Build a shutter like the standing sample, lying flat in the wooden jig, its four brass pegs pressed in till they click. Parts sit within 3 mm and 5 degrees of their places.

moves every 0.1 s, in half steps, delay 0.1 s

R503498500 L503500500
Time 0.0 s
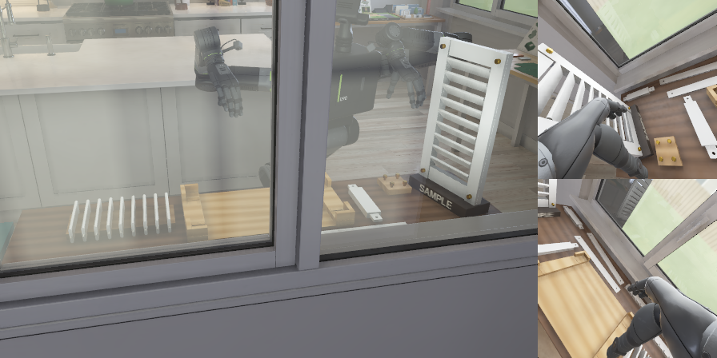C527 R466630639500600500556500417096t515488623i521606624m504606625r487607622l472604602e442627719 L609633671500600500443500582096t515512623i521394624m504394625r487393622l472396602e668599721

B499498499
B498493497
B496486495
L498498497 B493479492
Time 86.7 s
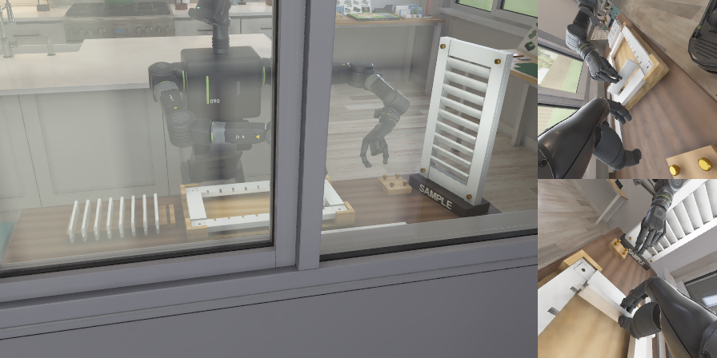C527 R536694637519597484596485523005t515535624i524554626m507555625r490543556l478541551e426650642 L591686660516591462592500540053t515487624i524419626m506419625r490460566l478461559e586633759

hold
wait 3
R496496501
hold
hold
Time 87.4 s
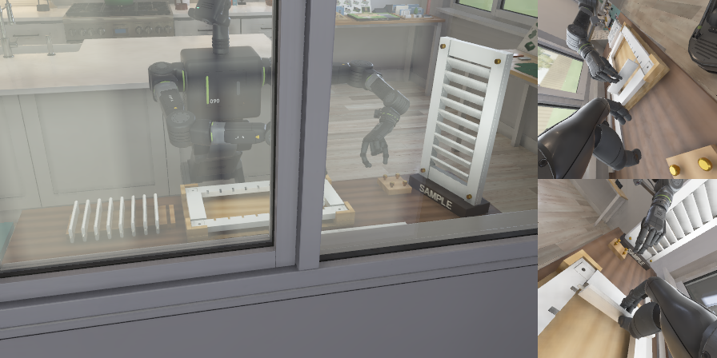C527 R536694637519597484596485523005t515535624i524554626m507555625r490543556l478541551e426650642 L591686660516591462592500540053t515487624i524419626m506419625r490460566l478461559e586633759

hold
R496508501505502496500
R496518501509502495500
R493524501
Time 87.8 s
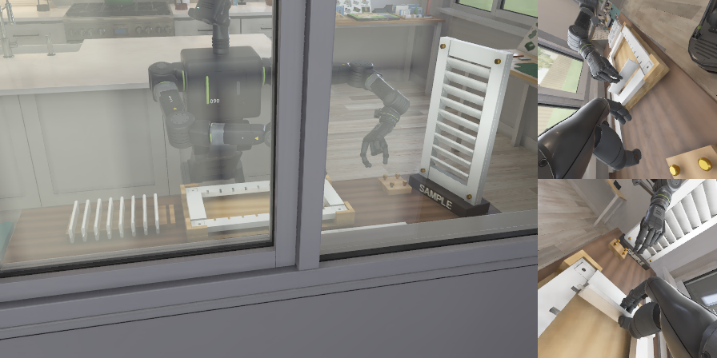C527 R536696637520597486596483521005t515535624i524554626m507555625r490543556l478541551e426651642 L592686660516591461592500540053t515487624i524419626m506419625r490460566l478461559e586633759

R492524499
R494520499
R498514501
R507508505
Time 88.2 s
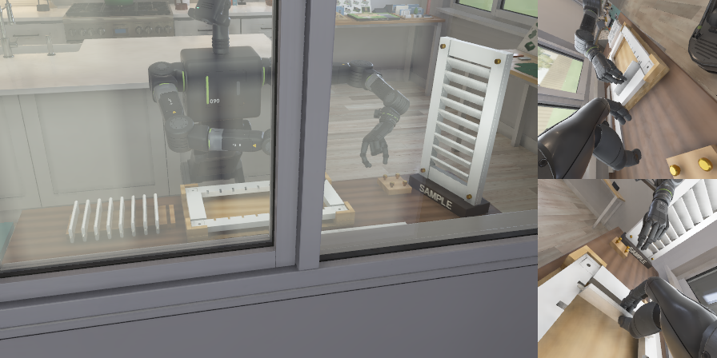C527 R535700637521597487596482521005t515535624i524554626m507555625r490543556l478541551e425655643 L591686660516591462592500540053t515487624i524419626m506419625r490460566l478461559e586633759

R509506505
R509508505
R504504502
R498504501
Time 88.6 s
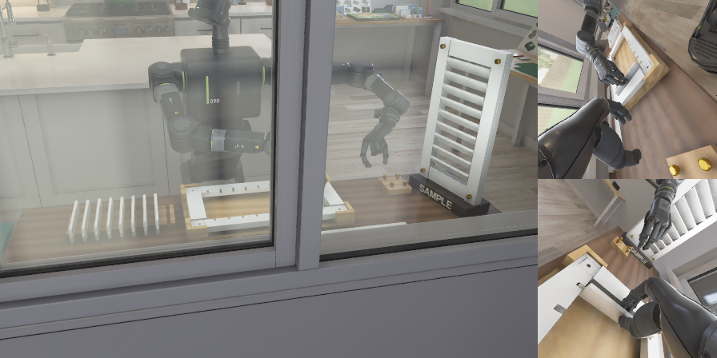C527 R537702637521597487596482521005t515534624i524554626m507555625r490543556l478541551e427656644 L592686660516591462592500540053t515487624i524419626m506419625r490460566l478461559e586633759

R493502501
hold
hold
hold
